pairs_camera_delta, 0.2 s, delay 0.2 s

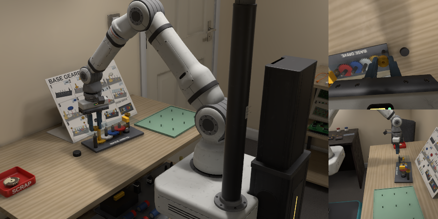R -279 71 1535, 1 93 37, -81 22 -54, 25. Base. Camera 1511, 0 -93 -37

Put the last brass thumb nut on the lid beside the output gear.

position x=-5 y=+5 z=+10 rotation rx=+0.0 ry=+0.1 rz=+0.0 grip=-25 | base forward=+0 left=+0 turn_left=+0.0
